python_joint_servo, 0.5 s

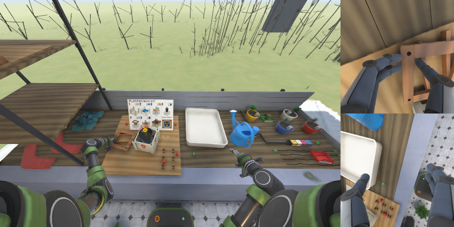R joints 46 -23 142 43 -76 119, 372 -389 255, 37 -18 -91, -91 -29 -31, 124, tips 0 -71 145, 12 70 147, -12 70 147. L joints 38 19 66 46 -62 100, 578 503 42, 19 4 -98, 89 -43 15, 31, tips 0 50 145, 12 0 141, -12 4 138. Torso joints 840. Base. Head 0 46. Camera 113 1 928, 70 0 -72, 0 -100 0
right.servo_j([0.808, -0.396, 2.478, 0.749, -1.323, 2.069])
right.gripper.move(0.124)
right.move_thumb(0.000, -0.071, 0.145)
right.move_index(0.012, 0.070, 0.147)
right.move_middle(-0.012, 0.070, 0.147)
left.servo_j([0.659, 0.330, 1.148, 0.802, -1.074, 1.748])
left.gripper.move(0.031)
left.move_thumb(0.000, 0.050, 0.145)
left.move_index(0.012, 0.000, 0.141)
left.move_middle(-0.012, 0.004, 0.138)
torso.move(0.840)
base.move(0.000, 0.000, 0.000)
head.move(-0.001, 0.798)

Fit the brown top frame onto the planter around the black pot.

left.servo_j([0.658, 0.338, 1.109, 0.815, -1.050, 1.722])
left.gripper.move(0.025)
left.move_thumb(0.000, 0.040, 0.145)
left.move_index(0.012, 0.001, 0.141)
